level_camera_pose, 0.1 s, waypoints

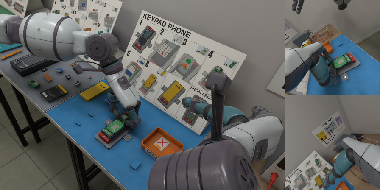R 190 293 289, -2 45 89, 99 11 -3, 119, tips 21 -14 152, 30 130 154, 6 130 155. L -11 558 466, 2 100 -6, -76 6 65, 18, tips 25 -32 134, 25 -83 136, 9 -56 79. Camera 586, 6 68 73, 100 -9 0
R548573322498545589599511497119t500500500i500500500m500500500 L497640366502600494424506565018t500500500i500500500m500500500

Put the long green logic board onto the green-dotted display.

L497640367499600497424501565019t500501500i500499500m500501501
